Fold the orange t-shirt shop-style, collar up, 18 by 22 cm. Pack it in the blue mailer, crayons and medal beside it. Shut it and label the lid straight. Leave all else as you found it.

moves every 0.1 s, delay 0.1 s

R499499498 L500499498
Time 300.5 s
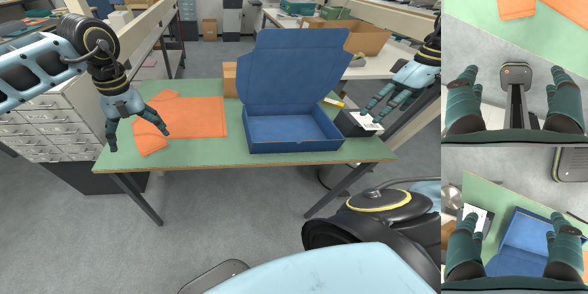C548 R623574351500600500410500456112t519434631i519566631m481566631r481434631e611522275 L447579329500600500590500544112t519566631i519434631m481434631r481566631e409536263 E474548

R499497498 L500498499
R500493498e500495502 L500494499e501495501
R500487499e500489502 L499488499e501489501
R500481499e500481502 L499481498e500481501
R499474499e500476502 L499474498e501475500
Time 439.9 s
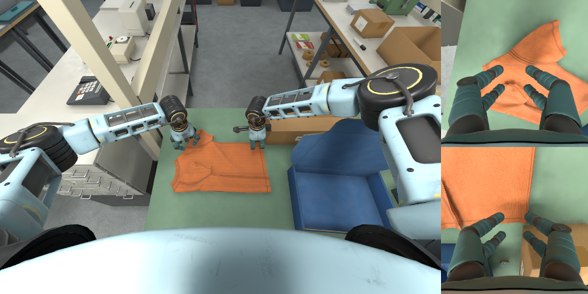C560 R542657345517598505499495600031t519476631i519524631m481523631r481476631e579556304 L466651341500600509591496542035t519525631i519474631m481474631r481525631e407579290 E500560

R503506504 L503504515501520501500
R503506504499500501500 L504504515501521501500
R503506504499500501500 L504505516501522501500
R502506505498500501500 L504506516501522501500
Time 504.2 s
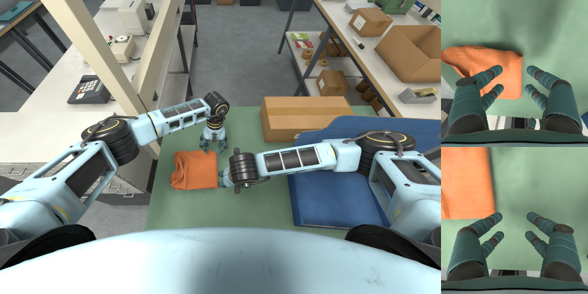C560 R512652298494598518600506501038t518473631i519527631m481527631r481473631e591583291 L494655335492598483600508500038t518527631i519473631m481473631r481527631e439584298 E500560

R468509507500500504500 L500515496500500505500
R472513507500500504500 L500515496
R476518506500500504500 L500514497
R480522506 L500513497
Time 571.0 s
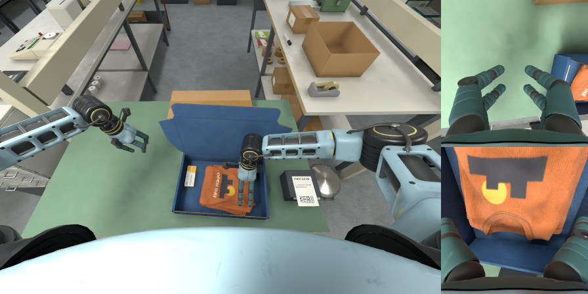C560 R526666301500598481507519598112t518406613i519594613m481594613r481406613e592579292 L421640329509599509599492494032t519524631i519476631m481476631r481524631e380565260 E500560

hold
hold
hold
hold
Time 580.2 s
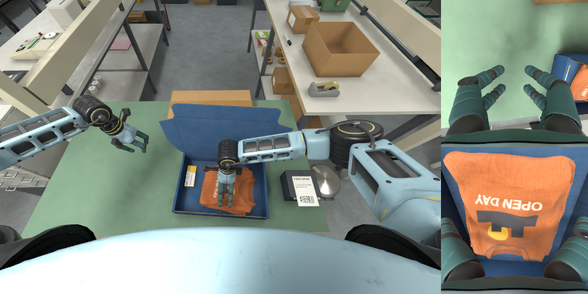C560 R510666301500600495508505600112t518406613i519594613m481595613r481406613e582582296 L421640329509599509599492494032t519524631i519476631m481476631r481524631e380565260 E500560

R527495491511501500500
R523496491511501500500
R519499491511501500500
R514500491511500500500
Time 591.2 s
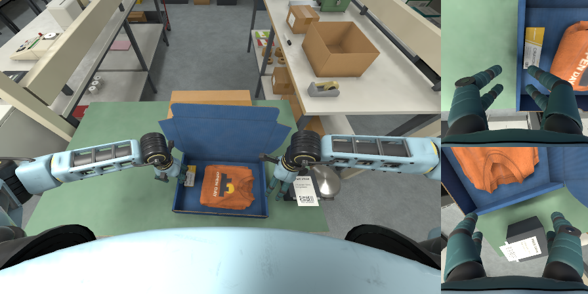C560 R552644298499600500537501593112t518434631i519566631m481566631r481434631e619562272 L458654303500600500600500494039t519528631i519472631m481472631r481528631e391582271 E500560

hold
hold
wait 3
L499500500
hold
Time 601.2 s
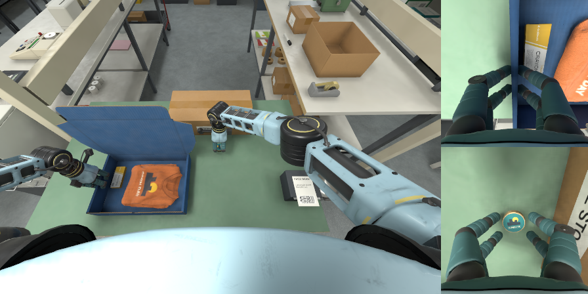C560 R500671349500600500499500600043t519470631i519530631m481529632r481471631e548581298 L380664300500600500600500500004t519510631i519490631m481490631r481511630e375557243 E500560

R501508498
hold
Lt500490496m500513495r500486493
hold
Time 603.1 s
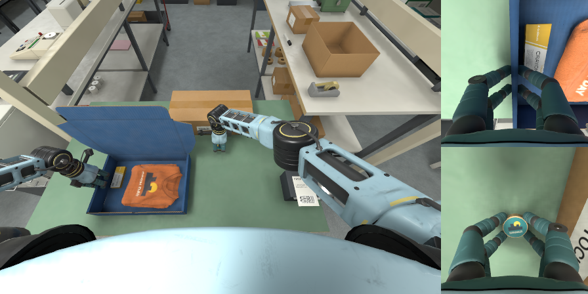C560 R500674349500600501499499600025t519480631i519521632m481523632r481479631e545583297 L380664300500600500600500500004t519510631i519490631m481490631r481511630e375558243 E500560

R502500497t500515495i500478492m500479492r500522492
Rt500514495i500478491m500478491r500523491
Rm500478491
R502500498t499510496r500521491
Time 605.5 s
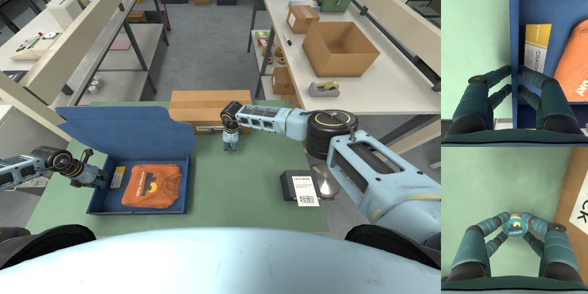C560 R515668347500600500499500600015t519486630i519517631m481521631r481481631e566578301 L380664300500600500600500500004t519510631i519490631m481490631r481511630e375558243 E500560

Ri501481492m501478492r501522491
hold
hold
hold
R511497494
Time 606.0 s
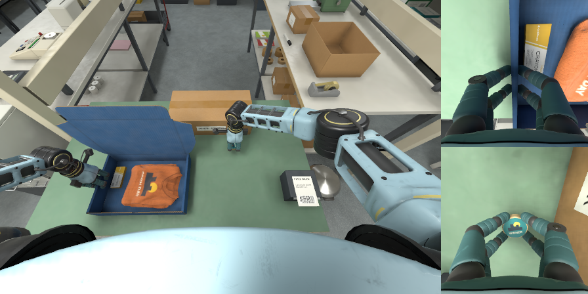C560 R517668347500600500499500600015t519486630i519517631m481521632r481481631e568578301 L380664300500600500600500500004t519510631i519490631m481490631r481511630e375558243 E500560

R519495489 L501500500500500501500
R525492482
R524489477i501481492m501478491r501522491
R521487470i501481492m501478492r501522491
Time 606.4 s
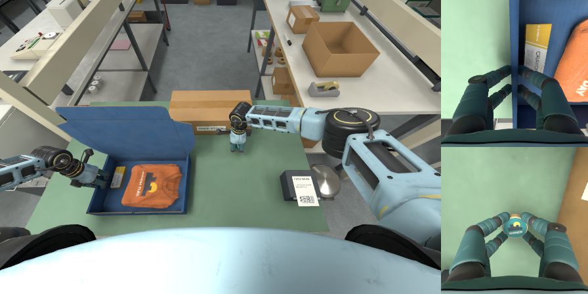C560 R522666343500600500499500600015t519486630i519517631m481521632r481481631e577576300 L380664301500600500600500500004t519510631i519490631m481490631r481511630e375558244 E500560

R517485463i501481492m501478492r501522491
R513483457i501481492m501478492r501522491
R509482452i501481492m501478492r501522491 L502499500
R505482450i501481492m501478491r501522490 L505499500
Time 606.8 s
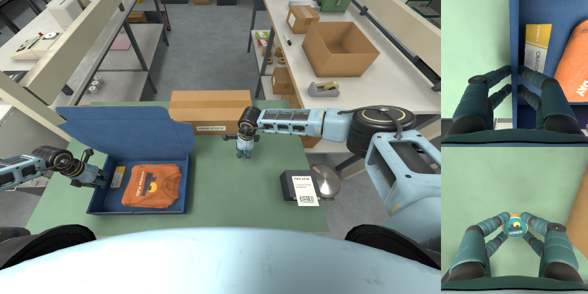C560 R527661332500600501499499600015t519486630i519517631m481521632r481481631e588572298 L380664301499600500600501500004t519510631i519490631m481490631r481511630e375558244 E500560

R502483449i501481492m501478491r501522490 L509499500
R499485449i501481492m501478491r501522490 L514499499
R498486449i501481492m501478492r501522491 L518499499
R496488454i501481492m501478491r501522491 L523499499
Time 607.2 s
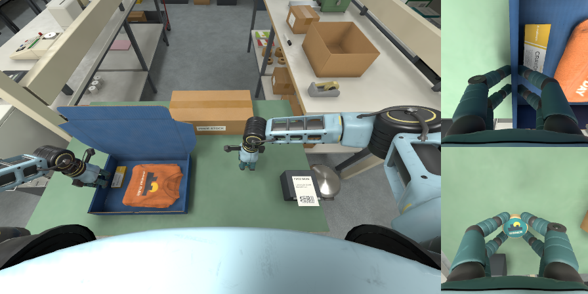C560 R528657318500600501499499600015t519486630i519517631m481521632r481481631e594570296 L382664301499600500600501500004t519510631i519489631m481490631r481511630e375558244 E500560

R496491459i502481492m502478491r501522491 L526499499
R495494467i502481492m502478491r502522491 L529499499
R495497472i502481492m502478491r502522490 L531499499i500516493m500514494r500486494
R494498477i502481492m502478491r502522490 L533499499
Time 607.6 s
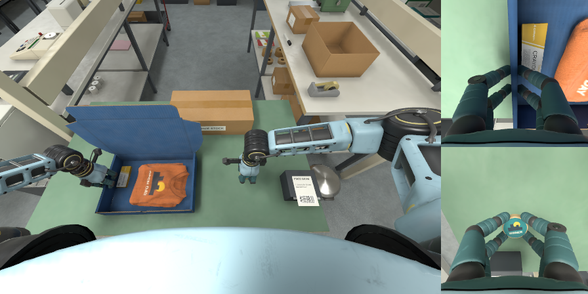C560 R526653305500600500499500600015t519486630i519517631m481521631r481481631e596570294 L389664301499600500600501500004t519510631i519489631m481490631r481511630e375559245 E500560

R493499479i502481492m502478491r502522490 L536499499
R493499482i502481492m502478491r502522490 L538499499
R492499484i502481492m502478491r502522491 L540499499
R492499486i502481492m502478491r502522491 L541500499
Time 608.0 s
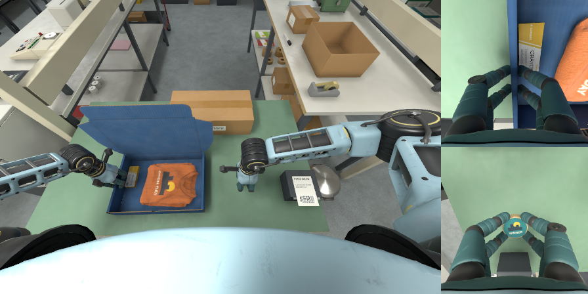C560 R524653298500600500499500600015t519486630i519517631m481521631r481481631e595571294 L399664301499600500600501500004t519510631i519489631m481490631r481511630e376561246 E500560

R492499487i502481492m502478491r502522490 L543500499
R492499489i502481492m502478491r502522490 L544499499
R492499491t498509496i502481492m502478491r502522490 L545499499
R493500493i502481492m502478491r502522490 L545499499
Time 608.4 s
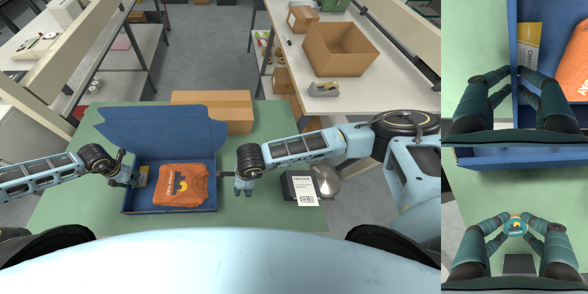C560 R520653294500600500499500600015t519486630i519517631m481521631r481481631e592573296 L414664301499600500600501500004t519510631i519489631m481490631r481511630e377566251 E500560

R493500494i502481492m502478491r502522491 L545499499
R493500495i502481493m502478492r502522491 L544499499
R493500496i502481493m502478492r502522491 L544499499
R493500496i502481493m502478492r502523491 L542499499
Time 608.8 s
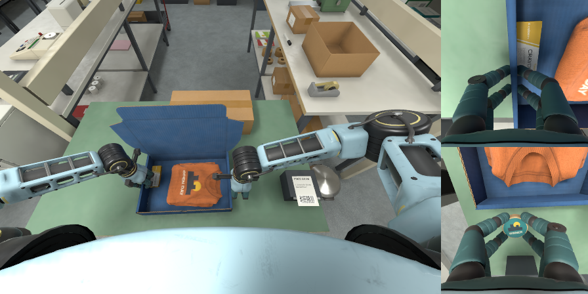C560 R518653292500600500499500600016t519485630i519517631m481521632r481481631e591574296 L426664301499600500600501500004t519510631i519489631m481490631r481511630e379571255 E500560

R494500496i502481492m502478491r502522490 L542499499e513518520
R494500496i502481492m502478491r502522491 L540499499
R494500496i502481492m502478492r502523491 L539499499
R494500497i502481492m502478491r502523490 L536499499
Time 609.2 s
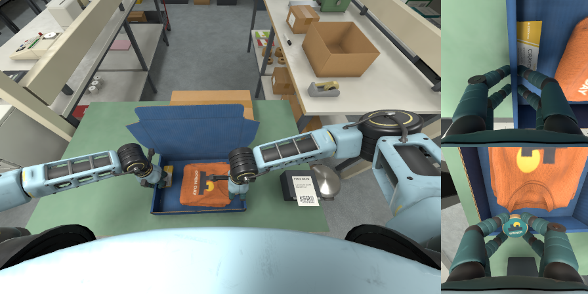C560 R516653292500600500499500600016t519485630i519517631m481521632r481481631e588574297 L439664301499600500600501501004t519509631i519489631m481490631r481511630e383577260 E500560

R494500497i502481492m502478491r502523490 L534499499
R494500497i502481492m502478491r502523490 L531499499
R494500497i502481492m502478491r502523490 L529499499
R495500497i502481492m502478491r502523490 L526499499
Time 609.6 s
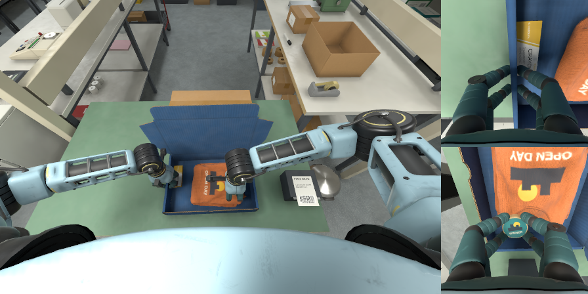C560 R513653291500600500499500600016t519485630i519517631m481521632r481481631e586575298 L450664301499600500600501501004t519509631i519489631m481490631r481511630e388582266 E500560

R495500498i502481492m502478491r502523490 L523499499
R495500498i502481492m502478491r502523490 L520499499
R495500498t499510497i502481492m502478492r502523491 L516499499
Ri502481492m502478492r502523491 L511499499
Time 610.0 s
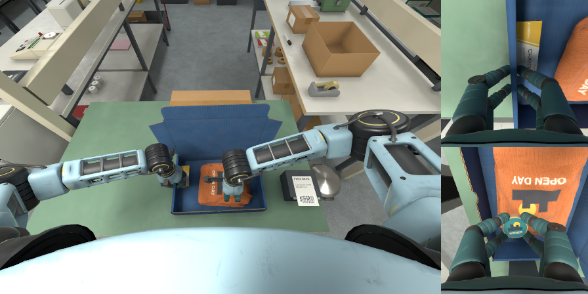C560 R511653290500600500499500600016t519485630i519517631m481521632r481481631e584576298 L457664301499600500600501501004t519509631i519489631m481490631r481511630e392586269 E500560

R498500499i502481492m502478491r502523490
Ri502481492m502478491r502523490
Ri502481492m502478491r502523490
Ri502481492m502478491r502523490
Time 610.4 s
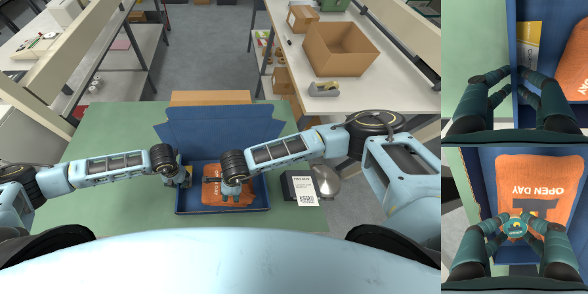C560 R510653290500600500499500600016t519485630i519517631m481521631r481481631e583576298 L460664301499600500600501500005t519510631i519489631m481490631r481511631e394587270 E500560

Ri502481492m502478491r502523490
Ri502481492m502478491r502523490 Lt500494497i500513494m500511495r500489495
Ri502481492m502478491r502523490 Lt500498499i500504498m500504498r500496498
Ri502481492m502479491r502523490 L501500499500500499500t500501500i500499500m500499500r500501500
Ri502481492m502479491r502523490 Lt500503500i500497500m500497500r500503500
Ri502481492m502479491r502523490 Lt500505500i500495500m500495500r500505500
Ri502481492m502479492r502523490 Lt500518500i500484499m500482499r500518500
Ri502481492m502479492r502523490 Lt500518500i500482499m500481499
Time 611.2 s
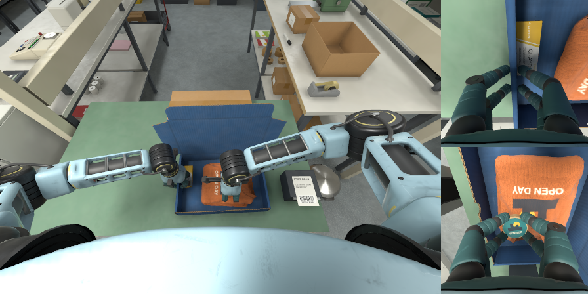C560 R510653290500600500499500600016t519485630i519517631m481521631r481481631e583576298 L460664301500600500600500500018t519517631i519483632m481484631r481517631e393587270 E500560

Ri502481492m502479492r502523490 Li500487500m500486500r500513501
Ri502481492m502479492r502523490 Lt500505500i500494500r500505500
Ri502481492m502479492r502523490 L500499500m500498500r500502500
Ri502481492m502479492r502523490 L499500504500499500500
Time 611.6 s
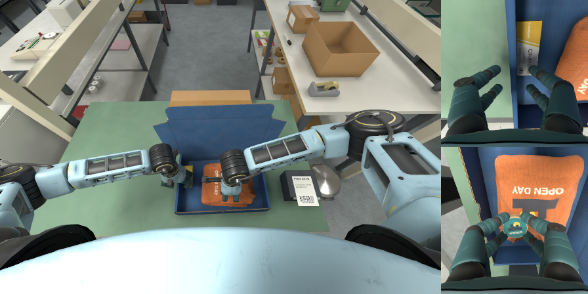C560 R510653290500600500499500600016t519485630i519517631m481521631r481481631e583576298 L460664301500600500600500500044t519530631i519470631m481470631r481530631e393587270 E500560

Ri502481492m502479492r502523490 L498500509500498500500
Ri502481492m502479492r502523490 L497501513500497501500
Ri502481492m502479492r502523490 L497501514500496501500
Ri502481492m502479492r502523490 L497503514
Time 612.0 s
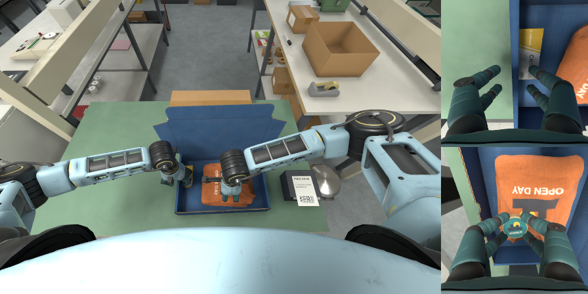C560 R510653290500600500499500600016t519485630i519517631m481521631r481481631e583576298 L459664304500600500600500503044t519530631i519470631m481470631r481530631e394587271 E500560

Ri502481492m502479492r502523490 L497505513
Ri502481492m502479492r502523490 L497508513
Ri502481492m502479492r502523490 L498508512
Ri502481492m502479492r502523490 L499506508
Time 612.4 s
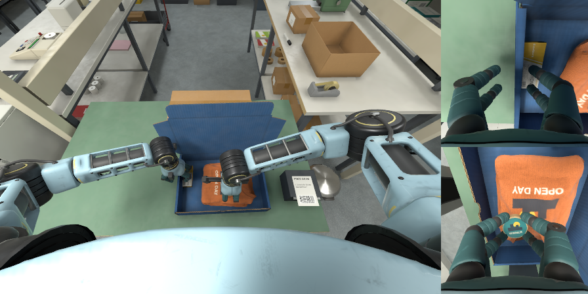C560 R510653290500600500499500600016t519485630i519517631m481521631r481481631e583576298 L458667309500600500600500505044t519530631i519470631m481470631r481530631e395587272 E500560

Ri502481492m502479492r502523490
Ri502481492m502479492r502523490 L500501501
Ri502481492m502479492r502523490
Ri502481492m502479492r502523490
Ri502481492m502479492r502523490
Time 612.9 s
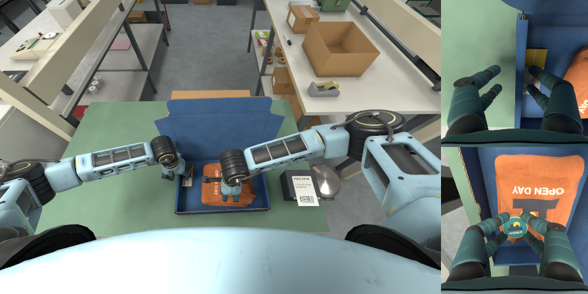C560 R510653290500600500499500600016t519485630i519517631m481521631r481481631e583576298 L457667310499600500600500505044t519530631i519470631m481470631r481530631e396588273 E500560

Ri502481492m502479492r502523490
Ri503481492m503479492r502523490
Ri503481492m503479492r502523490
Ri503481492m503479492r502523490 L500501500
Ri503481492m503479492r502523490
Ri503481492m503479492r502523490 L500500499
Ri503481492m503479492r502523490
Ri503481492m503479492r502523490 L501500499
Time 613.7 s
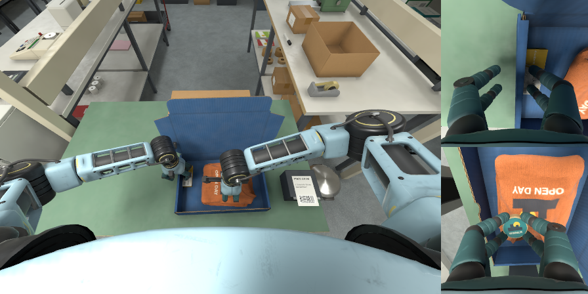C560 R510653290500600500499500600016t519485630i519517631m481521631r481481631e583576298 L457668310499600500600500505044t519530631i519470631m481470631r481530631e396588273 E500560

Ri503481492m503479492r503523490
Ri503481492m503479492r503523490
Ri503481492m503479492r503523490
Ri503481492m503479492r503523490
Ri503481492m503479492r503523490 L500501499
Ri503481492m503479492r503523490
Ri503481492m503479492r503523490 L500500499
Ri503481492m503479492r503523490 L502499500
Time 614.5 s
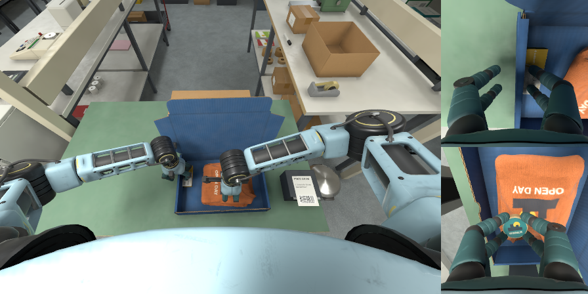C560 R510653290500600500499500600016t519485630i519517631m481521631r481481631e583576298 L457668310500600500600500505044t519530631i519470631m481470631r481530631e396588272 E500560

Ri503481492m503479492r503523490 L503500500
Ri503481492m503479492r503523490 L504500500
Ri503481492m503479492r503523490 L505501499500500500500
Ri503481492m503479492r503523490 L505500499
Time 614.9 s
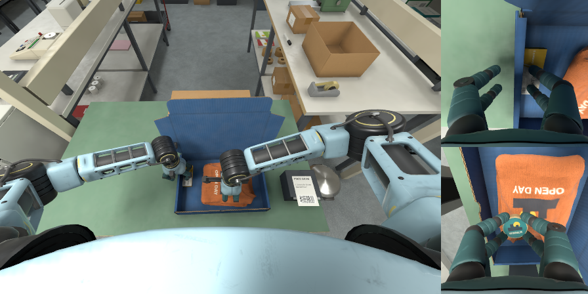C560 R510653290500600500499500600016t519485630i519517631m481521631r481481631e583576298 L458668310500600500600500505044t519530631i519470631m481470631r481530631e396588273 E500560

Ri503481492m503479492r503523490 L505501499
Ri503481492m503479492r503523490 L505501499
Ri503481492m503479492r503523490 L505501499
Ri503481492m503479492r503523490 L505500499
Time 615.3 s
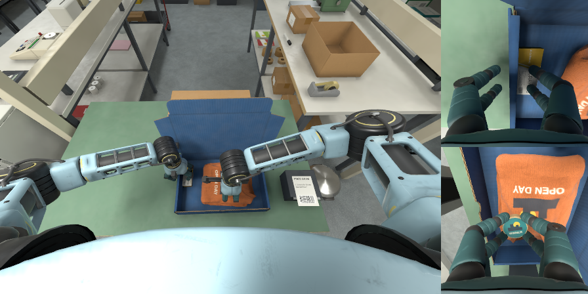C560 R510653290500600500499500600016t519485630i519517631m481521631r481481631e583576298 L460669310500600500600500505044t519530631i519470631m481470631r481530631e398589273 E500560

Ri503481492m503479492r503523490 L505500499
Ri503481492m503479492r503523490
Ri503481492m503479492r503523490
Ri503481492m503479492r503523490
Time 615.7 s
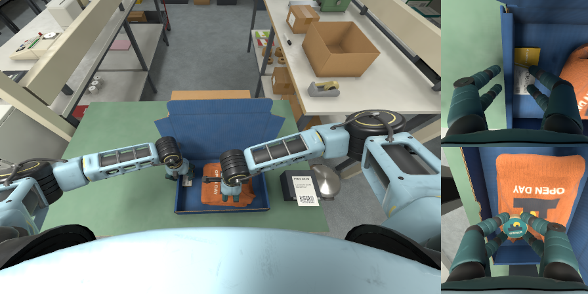C560 R510653290500600500499500600016t519485630i519517631m481521631r481481631e583576298 L461669310500600500600500505044t519530631i519470631m481470631r481530631e398589274 E500560

Ri503481492m503479492r503524490
Ri503481492m503479492r503524489
Ri503481492m503479492r503524489
Ri503481492m503479492r503524489 L500498499
Ri503481492m503479492r503523490 L500490499
Ri503481492m503479492r503523490 L499482498
Ri503481492m503479492r503523490 L499475497500498500500
Ri503481492m503479493r503523490 L499472496500496500500
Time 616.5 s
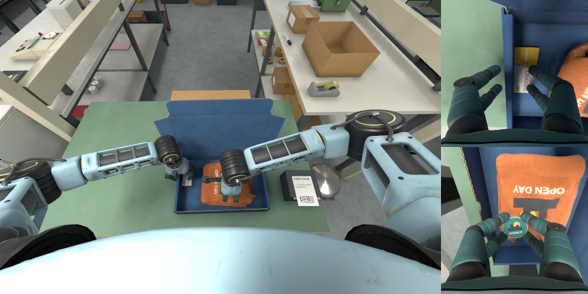C560 R510653290500600500499500600016t519485630i519517631m481521631r481481631e583576298 L461666310500600500600500505044t519530631i519470631m481470631r481530631e397588274 E500560

Ri503481492m503479493r503523490 L500471495500494500500
Ri503481492m503479492r503523490 L500472495500492500500
Ri503481492m503479492r503523490 L500479496
Ri503481492m503479492r503523490
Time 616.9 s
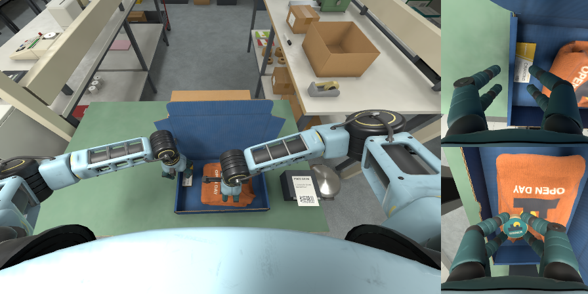C560 R510653290500600500499500600016t519485630i519517631m481521632r481481631e583576298 L460658309500600500599500510044t519530631i519470631m481470631r481530631e395586273 E500560

Ri503481492m503479492r503523490 L501495498
Ri503481492m503479492r503523490
Ri503481492m503479492r503523490
Ri503481492m503479492r503523490
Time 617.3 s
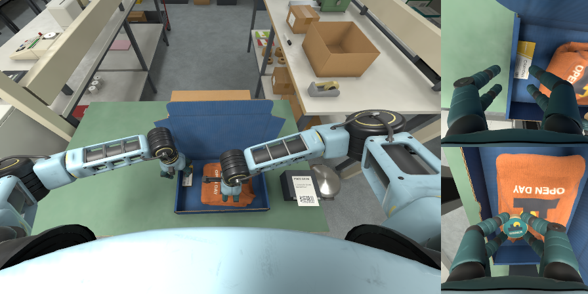C560 R510653290500600500499500600016t519485630i519517631m481521632r481481631e583576298 L460655308500600500599500514044t519530631i519470631m481470631r481530631e394585273 E500560

Ri503481492m503479492r503523490 L501500499500499500500t500506500i500494500m500494500r500506500
Ri503481492m503479492r503523490 L501499499500494500500t500518500i500482500m500483500r500517500
Ri503481492m503479492r503523490 L502499498500489500500t500529500i500471500m500471500r500529500
Ri503481492m503479492r503523490 L503498498500485500500t500528500i500472500m500471500r500529500
Ri503481492m503479492r503523490 L504498498500483500500t500518499i500480499
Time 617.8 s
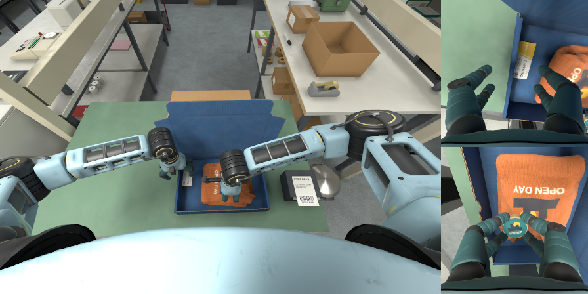C560 R510653290500600500499500600016t519485630i519517631m481521632r481481631e583576298 L461655308500600500598500520084t519551632i519451632m481451632r481549632e394585273 E500560

Ri503481492m503479492r503523490 L504498498500481500500
Ri503481492m503479492r503523490 L504498498500480500500
Ri503481492m503479492r503523490 L504497498500479500500
Ri503481492m503479492r503524490 L504497498500478500500
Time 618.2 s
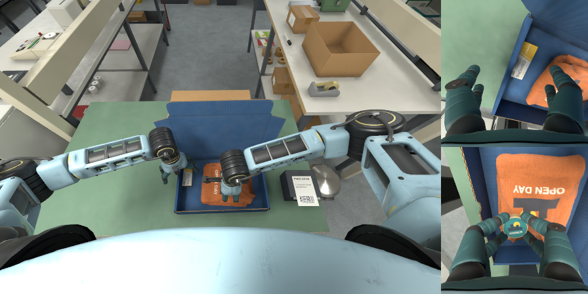C560 R510653290500600500499500600016t519485630i519517631m481521632r481481631e583576298 L462654308500600500590500543111t519564631i519437631m481436631r481564631e395587273 E500560

Ri503481492m503479492r503524490 L504497498500477500500i500499500
Ri503481492m503479492r503523490 L505497498500476500500
Ri503481492m503479492r503523489 L506498499500476500500
Ri503481492m503479492r503524489 L506499499500475500500
